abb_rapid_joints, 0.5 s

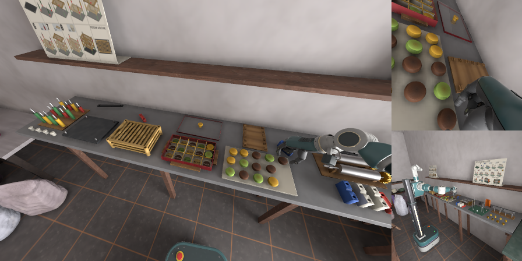R joints 74 79 -85 97 108 -49 -38, 505 -336 45, -1 -1 -100, 69 73 -1, 27, tips 15 18 124, 15 76 125, 6 44 74, -10 40 66, -21 39 59. Torso joints 640. Base. Head 9 46. Camera 132 7 543, 69 11 -72, 15 -99 0
MoveAbsJ [73.9,79.4,-84.6,97.3,107.5,-49.4,-38.1], vmax, fine, tool0;
g_MoveTo 27.2;
Set_thumb [15.0,17.5,123.7];
Set_index [15.4,75.8,125.1];
Set_middle [6.4,43.7,74.1];
Set_ring [-9.5,40.3,65.6];
Set_little [-20.9,39.1,59.4];
Set_torso [640.1];
Set_base [0.0,0.0,0.0];
Set_head [8.5,45.7];

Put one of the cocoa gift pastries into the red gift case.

MoveAbsJ [71.9,78.8,-85.2,96.7,107.4,-47.0,-39.1], vmax, fine, tool0;
g_MoveTo 26.6;
Set_thumb [15.1,19.4,123.7];
Set_index [15.4,73.9,125.1];
Set_middle [6.4,43.9,73.8];
Set_ring [-9.6,40.1,65.3];
Set_little [-21.2,39.9,58.8];
